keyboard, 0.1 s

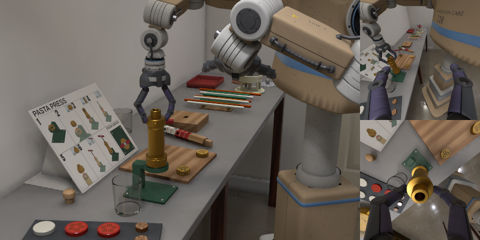R -73 432 1343, 0 100 0, 92 0 39, 51, tips 0 -34 146, 0 34 146. L 130 224 1026, 14 38 92, 98 6 -17, 126, tips 0 75 146, 0 -74 147. Base. Camera 1583, 0 31 95, 100 0 0

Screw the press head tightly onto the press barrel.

R> e12 x15
